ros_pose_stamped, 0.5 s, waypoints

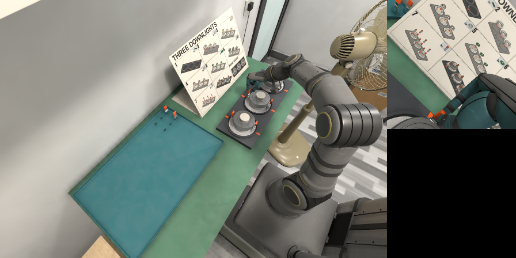R 395 -290 78, 9 1 -100, 100 -3 9, 0, tips 13 31 104, 14 44 106, 6 37 53. Base. Camera 238 287 688, 34 -38 -86, -80 -60 -5
pose: {position: {x: 0.3955, y: -0.2900, z: 0.0784}, orientation: {x: 0.717, y: 0.696, z: 0.037, w: 0.029}}
gripper: {position: 0.0000}
thumb: {thumb_x: 0.0133, thumb_y: 0.0309, thumb_z: 0.1040}
index: {index_x: 0.0138, index_y: 0.0442, index_z: 0.1058}
middle: {middle_x: 0.0055, middle_y: 0.0374, middle_z: 0.0530}
base: {forward: 0.0000, left: 0.0000, turn_left: 0.000}

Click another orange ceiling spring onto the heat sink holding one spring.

pose: {position: {x: 0.3939, y: -0.2895, z: 0.0741}, orientation: {x: 0.714, y: 0.699, z: 0.040, w: 0.033}}
gripper: {position: 0.0004}
thumb: {thumb_x: 0.0162, thumb_y: 0.0530, thumb_z: 0.0951}
index: {index_x: 0.0187, index_y: 0.0221, index_z: 0.0948}
middle: {middle_x: 0.0055, middle_y: 0.0369, middle_z: 0.0533}
base: {forward: 0.0000, left: -0.0002, turn_left: 0.000}
